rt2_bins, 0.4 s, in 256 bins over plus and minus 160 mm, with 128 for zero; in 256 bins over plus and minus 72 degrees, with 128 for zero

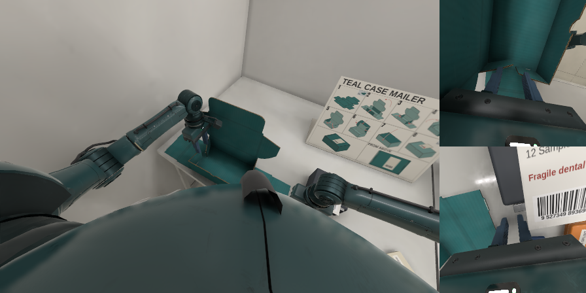R 316 -234 780, 7 -3 -100, -37 -93 0, 20. L 473 156 842, -7 -11 -99, -93 37 3, 42. Base. Head 11 54. Camera 100 13 1377, 58 11 -81, 18 -98 0

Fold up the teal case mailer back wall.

0 128 129 127 128 128 128 208 128 128 128 128 128 128 157 128 128 128 128 128
